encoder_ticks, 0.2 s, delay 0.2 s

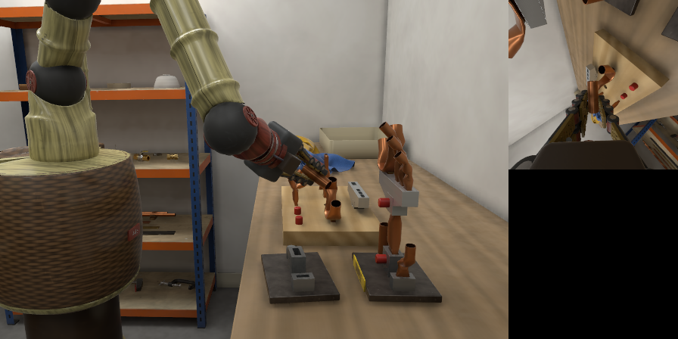R joints 31 33 28 88 72 71 -31, 648 -82 150, 40 81 -43, -56 -16 -82, 20. Torso joints 260. Camera 691 -920 345, -18 96 -22, 98 18 -2
2404,2421,2363,3050,2870,2857,1690,20,260

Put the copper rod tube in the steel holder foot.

2457,2411,2407,3130,3062,2867,1795,0,260
